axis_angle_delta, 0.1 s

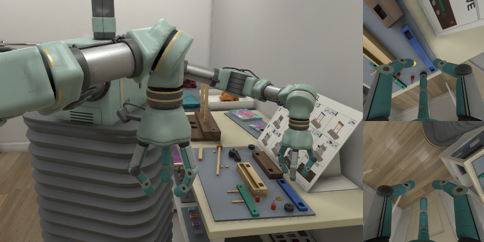R 321 -349 277, 0 0 -100, 70 71 0, 42, tips 0 -29 147, 25 15 146, -25 15 146. L 595 132 95, 5 -6 -100, 93 35 2, 48, tips 0 32 147, 27 -16 147, -28 -16 147. Base. Camera 478 -814 571, -25 91 -33, 96 27 2

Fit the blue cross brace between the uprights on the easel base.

right position: 0.0 0.0 0.0; gripper: 4.1; thumb: 0.0 0.0 0.0; index: 0.0 -0.1 0.0; middle: 0.1 -0.1 0.0
left position: -0.5 -0.2 -1.0; rotation: 0.71 0.61 0.34 3.9; gripper: 4.8; thumb: 0.0 0.0 0.0; index: 0.0 0.0 0.0; middle: 0.0 0.0 0.0
base: 0.0 0.0 0.0
